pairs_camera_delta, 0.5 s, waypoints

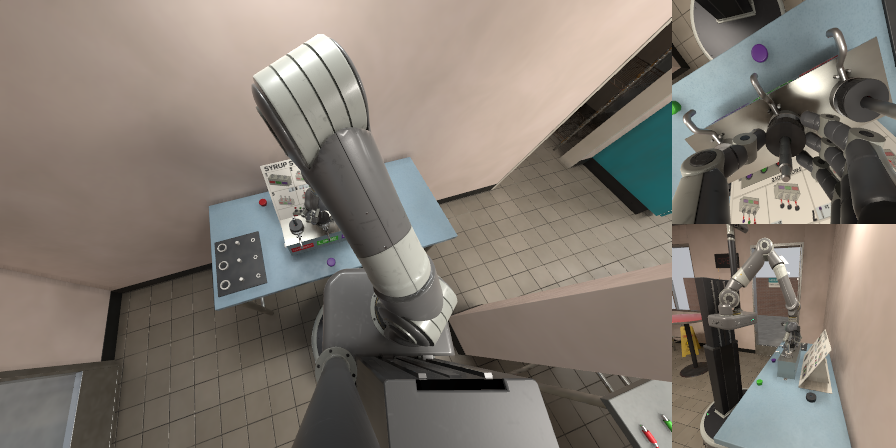R -51 -31 885, 0 45 89, -97 -21 11, 49, tips 0 -35 175, 30 30 177, 0 37 178, -30 29 177. Base. Head 0 63. Camera 944, 0 -45 -89

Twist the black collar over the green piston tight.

position x=-1 y=+2 z=+1 rotation rx=+0.3 ry=+28.6 rz=+56.5 grip=-15 thumb thumb_x=+0 thumb_y=+2 thumb_z=+0 index index_x=+0 index_y=+2 index_z=+1 middle middle_x=+0 middle_y=-4 middle_z=+0 ring ring_x=+0 ring_y=+3 ring_z=+1
